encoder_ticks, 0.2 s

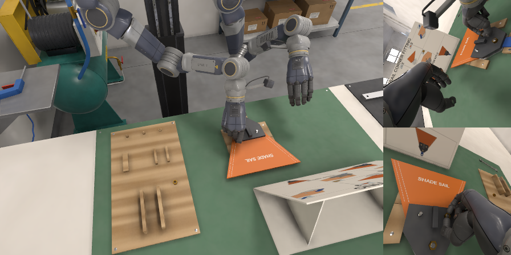R joints -77 46 38 69 -54 -84 63, 448 173 11, 0 15 -99, 92 -38 -6, 1, tips 17 35 106, 18 60 107, 6 43 66, -10 40 59, -22 40 53. L joints 88 20 -43 120 54 -92 -56, 400 378 96, 33 18 -93, -83 52 -20, 30, tips 15 -24 125, 21 -69 126, 4 -69 125, -12 -70 122, -27 -72 109. Torso joints 626. Base. Camera 909 -79 699, -61 11 -78, 22 98 -3
1173,2576,2476,2832,1433,1088,2768,1,17,35,106,18,60,107,6,43,66,-10,40,59,-22,40,53,3055,2281,1560,3413,2662,1002,1411,30,15,-24,125,21,-69,126,4,-69,125,-12,-70,122,-27,-72,109,626,0,0,2048

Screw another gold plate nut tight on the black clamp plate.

1177,2512,2468,2921,1547,1159,2570,5,17,32,106,18,63,107,6,43,66,-9,40,59,-21,39,53,3055,2281,1560,3413,2662,1002,1411,30,15,-24,125,21,-69,126,4,-69,126,-12,-70,122,-27,-72,109,626,0,0,2048
